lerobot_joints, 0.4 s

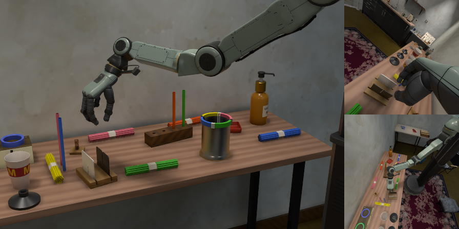R joints -23 47 48 32 -78 -63, 689 377 217, -1 -1 -100, 11 99 -2, 24, tips 20 35 149, 31 78 150, 9 78 150, -14 48 80. Torso joints 784. Camera -665 1116 814, 73 -58 -36, -62 -79 0
{"j1.pos": -22.5, "j2.pos": 47.1, "j3.pos": 48.2, "j4.pos": 32.0, "j5.pos": -78.1, "j6.pos": -62.9, "grip.pos": 21, "thumb_x.pos": 19.6, "thumb_y.pos": 34.8, "thumb_z.pos": 148.7, "index_x.pos": 30.6, "index_y.pos": 77.9, "index_z.pos": 150.3, "middle_x.pos": 8.7, "middle_y.pos": 77.9, "middle_z.pos": 150.1, "ring_x.pos": -13.6, "ring_y.pos": 48.3, "ring_z.pos": 79.8, "t1.pos": 783.7}

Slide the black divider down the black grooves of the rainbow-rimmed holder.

{"j1.pos": -23.1, "j2.pos": 48.7, "j3.pos": 44.6, "j4.pos": 33.1, "j5.pos": -76.1, "j6.pos": -65.1, "grip.pos": 20, "thumb_x.pos": 19.8, "thumb_y.pos": 34.7, "thumb_z.pos": 148.7, "index_x.pos": 30.7, "index_y.pos": 78.0, "index_z.pos": 150.3, "middle_x.pos": 7.7, "middle_y.pos": 77.8, "middle_z.pos": 150.0, "ring_x.pos": -13.6, "ring_y.pos": 48.7, "ring_z.pos": 79.8, "t1.pos": 783.7}
